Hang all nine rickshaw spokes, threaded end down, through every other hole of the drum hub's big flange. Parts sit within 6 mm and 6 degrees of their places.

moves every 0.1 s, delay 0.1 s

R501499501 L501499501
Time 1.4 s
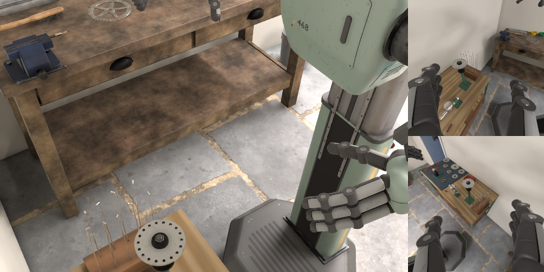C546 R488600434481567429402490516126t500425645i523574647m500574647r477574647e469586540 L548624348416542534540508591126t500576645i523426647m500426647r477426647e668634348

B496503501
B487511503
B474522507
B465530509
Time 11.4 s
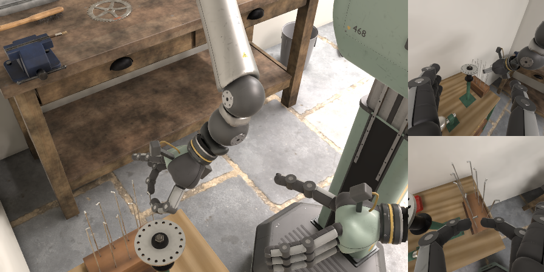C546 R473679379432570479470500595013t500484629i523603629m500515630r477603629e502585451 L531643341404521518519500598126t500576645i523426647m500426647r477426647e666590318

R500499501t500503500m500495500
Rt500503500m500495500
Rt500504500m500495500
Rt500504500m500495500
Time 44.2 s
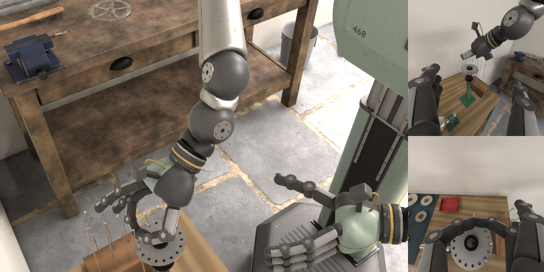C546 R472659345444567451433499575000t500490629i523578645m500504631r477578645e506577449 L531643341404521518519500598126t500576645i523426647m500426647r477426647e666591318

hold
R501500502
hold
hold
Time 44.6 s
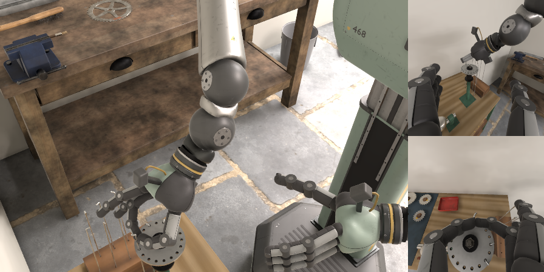C546 R472661345444567451433499575000t500490629i523578645m500504631r477578645e505579449 L531643342404521518519500598126t500576645i523426647m500426647r477426647e666591318

R500504502t500505497m500491494
R500508502t500502499m500497498
R500510502t500499500m500501500
R500509501
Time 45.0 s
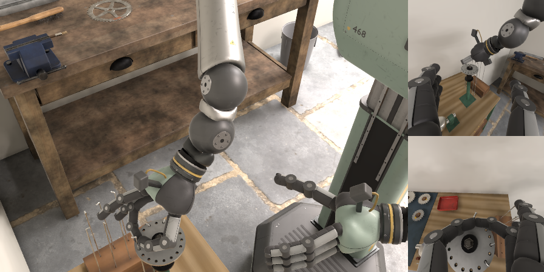C546 R472664345444567451433499575000t500490630i523578645m500505631r477578645e505581448 L531643341404521518519500598126t500576645i523426647m500426647r477426647e666591318

R500507502t500498500m500501500
R500503502t500497500i500507496m500505500r500507497
R501499502t500495500i500512494m500507500r500512494
R501496503t500492499i500516491m500509499r500515491
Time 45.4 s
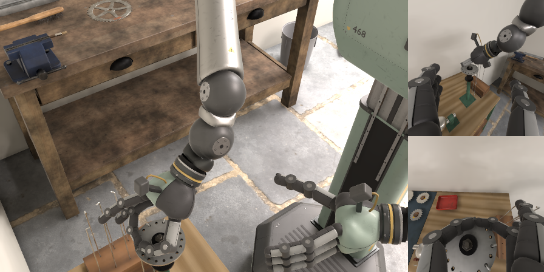C546 R472667345444567451433499574001t500488630i523580644m500507631r477581644e505583448 L531643341404521518519500598126t500576645i523426647m500426647r477426647e666591318

R502491505t500491500i500515490m500509500r500516489
R502486508500501500500t500494500i500511492
R499485517500503500500t500498500i500509493m500504500r500509493
R494487527500505499500i500506495r500506495
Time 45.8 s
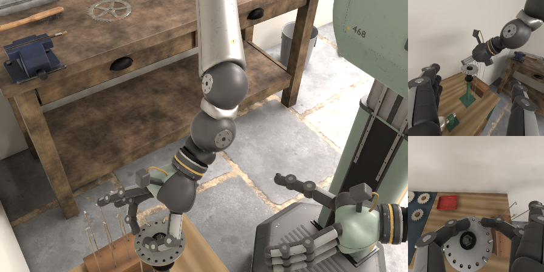C546 R472663347444567451434499575018t500481629i523597634m500516631r477598633e505580449 L531643341404521518519500598126t500576645i523426647m500426647r477426647e666591318

R488493537500507498500i500504496
R484499543501508498500
R484507544501507499500
R486512540500505500500e489500522
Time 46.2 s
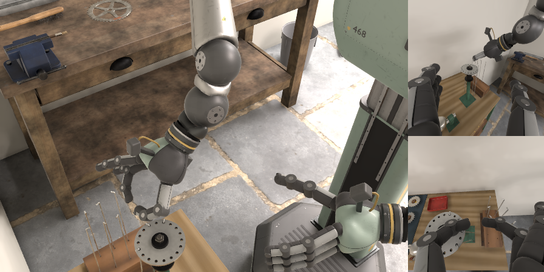C546 R467661363441568458442500582018t500481629i523602630m500517631r477602630e500577459 L531643342404521518519500598126t500576645i523426647m500426647r477426647e666591318

R488518537
R490521533
R490524529
R490523522
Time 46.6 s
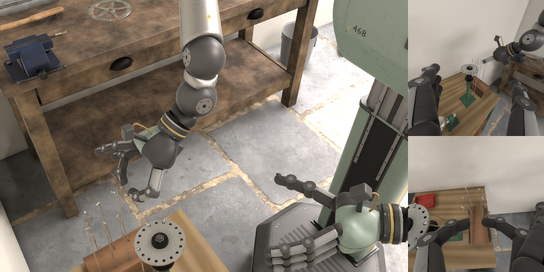C546 R461669378439568460445500583018t500481629i523602629m500517631r477602629e495578469 L531644341404521518519500598126t500576645i523426647m500426647r477426647e666590318

R490520511e493518508
R488516502e493523505
R489510497
R491505496
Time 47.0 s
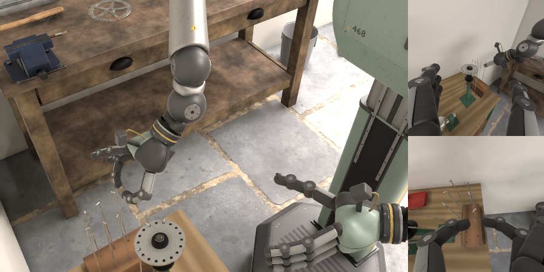C546 R456678382439569460445500583018t500481629i523602629m500517631r477602629e492585474 L531643341404521518519500598126t500576645i523426647m500426647r477426647e666591318

R496502498
R499501500
hold
hold
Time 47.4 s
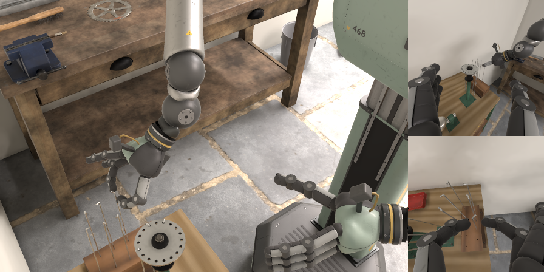C546 R454679380439569460445500583018t500481629i523602629m500517631r477602629e491587473 L531643341404521518519500598126t500576645i523426647m500426647r477426647e666591318

hold
hold
hold
hold
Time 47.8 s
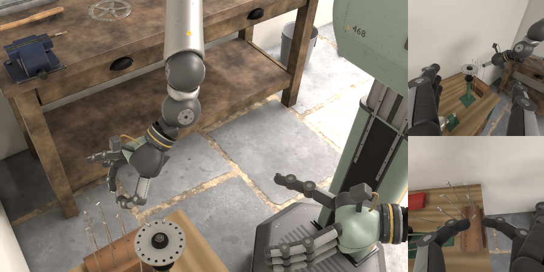C546 R454679380439569460445500583018t500481629i523602629m500517631r477602629e491587473 L531643341404521518519500598126t500576645i523426647m500426647r477426647e666591318

hold
hold
hold
hold
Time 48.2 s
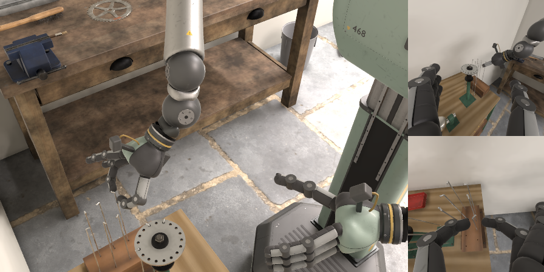C546 R454679380439569460445500583018t500481629i523602629m500517631r477602629e491587473 L531643341404521518519500598126t500576645i523426647m500426647r477426647e666591318

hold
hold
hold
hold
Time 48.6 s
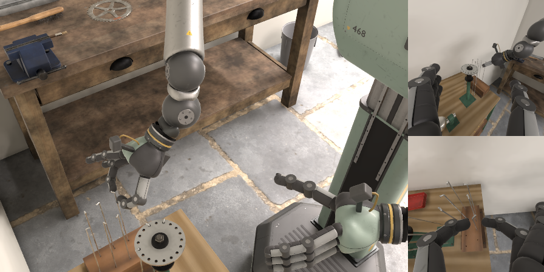C546 R454679380439569460445500583018t500481629i523602629m500517631r477602629e491587473 L531643341404521518519500598126t500576645i523426647m500426647r477426647e666591318

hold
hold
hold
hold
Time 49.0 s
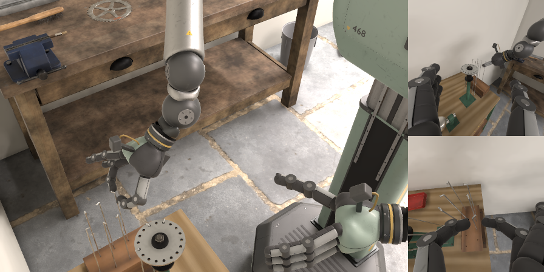C546 R454679380439569460445500583018t500481629i523602629m500517631r477602629e491587473 L531643341404521518519500598126t500576645i523426647m500426647r477426647e666591318

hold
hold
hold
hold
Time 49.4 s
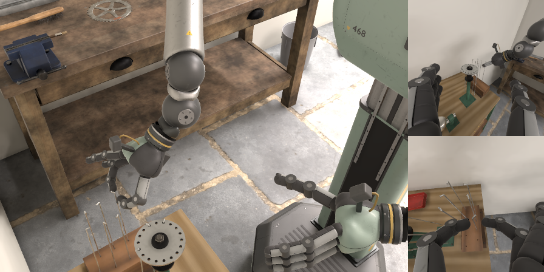C546 R454679380439569460445500583018t500481629i523602629m500517631r477602629e491587473 L531643341404521518519500598126t500576645i523426647m500426647r477426647e666591318

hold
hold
Rt500501500m500499500
R501499501t500505500m500495500
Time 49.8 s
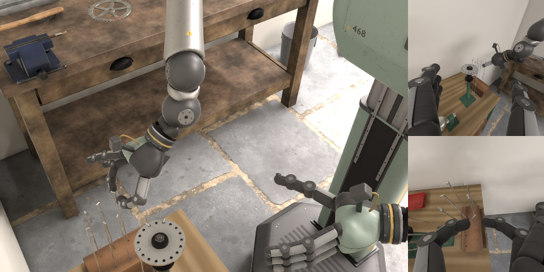C546 R454679380439569460445500583018t500481629i523602629m500517631r477602629e491587473 L531643341404521518519500598126t500576645i523426647m500426647r477426647e666591318

R501499500
Rm500495500
Rt500504500m500495500
Rt500503500m500495500
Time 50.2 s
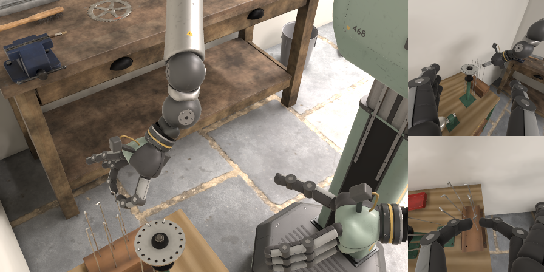C546 R455679380439569460445500583009t500485629i523602629m500512631r477602629e491587473 L531643341404521518519500598126t500576645i523426647m500426647r477426647e666591318

Rt500503500m500495500
Rt500504500m500495500
Rt500504500m500495500
Rt500504500
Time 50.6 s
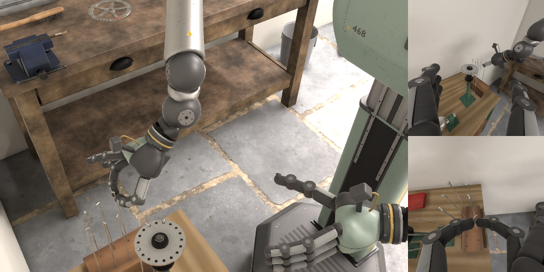C546 R455679380439569460445500583000t500489629i523602629m500507631r477602629e491587473 L531643341404521518519500598126t500576645i523426647m500426647r477426647e666591318

Rt500505499
R501498502t500501499m500497498
R501496502t500503497i500499502m500493495r500496503
R500492501t500505495i500496504m500489492r500494505
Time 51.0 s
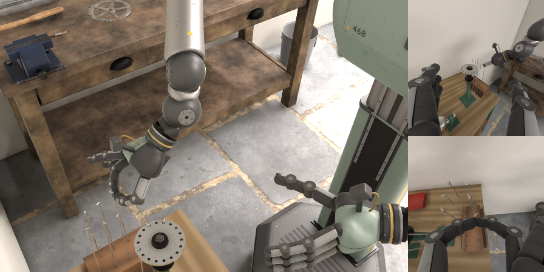C546 R455679380439569460445500583000t500491630i523602629m500505631r477602629e491587473 L531643341404521518519500598126t500576645i523426647m500426647r477426647e666591318

R500481501i500494505r500494505
R501469502t500506496i500494505m500489493r500494505
R501460502i500494505r500494505
R501457502i500494505r500493505
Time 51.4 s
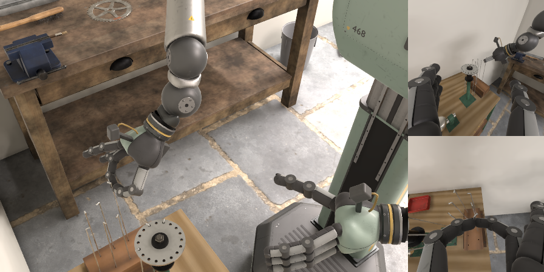C546 R455669380439568460445500583000t500491629i523597634m500505631r477595635e492583475 L531643341404521518519500598126t500576645i523426647m500426647r477426647e666591318

R500455501500501500500i500493505r500493504
R500454501500503500500i500493505r500494504
R501456501500504500500i500494504r500493504
R501456501500505500500i500494503r500493504
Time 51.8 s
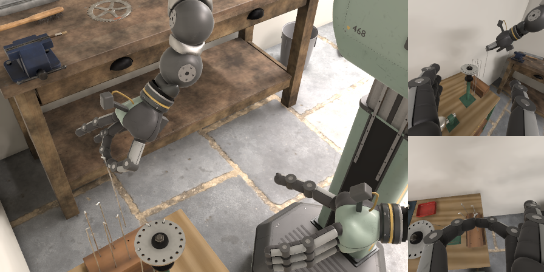C546 R455650380438568461447500585000t500491629i523590639m500505631r477588640e494573477 L531643342404521518519500598126t500576645i523426647m500426647r477426647e666591318

R501455501500507500500
R502455499500507500500e515477487
R505455493500507501500i500495502r500497501
R509454487500507501500i500494503
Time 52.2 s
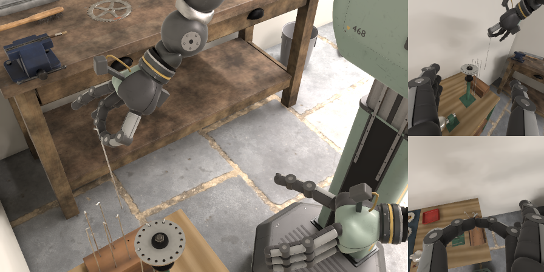C546 R455630379435568467455500589000t500491629i523584642m500505631r477582644e499564475 L531643342404521518519500598126t500576645i523426647m500426647r477426647e666591318

R515456479500507501500
R518459472500507500500i500496502r500498501e536479458
R521468467501507500500e543482451
R523476465500507501500e546489450
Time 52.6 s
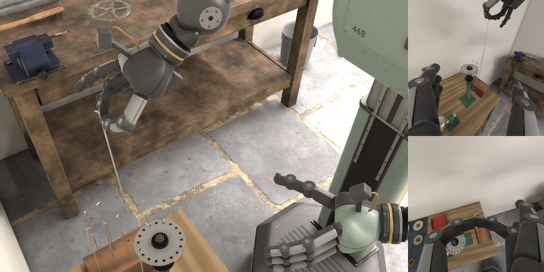C546 R461612368431568474465500594000t500491629i523578645m500505631r477579645e511554462 L531644341404521518519500598126t500576645i523426647m500426647r477426647e666591318

R521487467500507501500e546497452
R517494473500506501500e539506458
R512499481500504501500
R507501489499503501500
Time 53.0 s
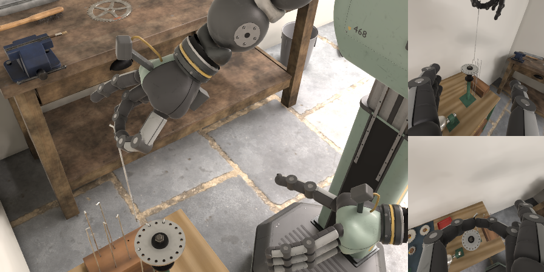C546 R470607353428567482475499597000t500491629i523578645m500505631r477578645e532553440 L532643341404521518518500598126t500576645i523426647m500426647r477426647e666591318

R503502496
R502502500
R501502502500500500500
R501502502
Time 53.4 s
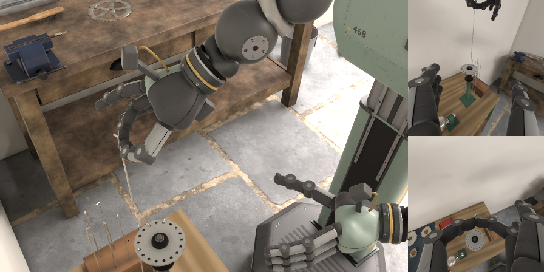C546 R471609352428567482476500597000t500491629i523578645m500505631r477578645e533554437 L531643342404521518519500598126t500576645i523426647m500426647r477426647e666590318

R501502502
hold
hold
hold
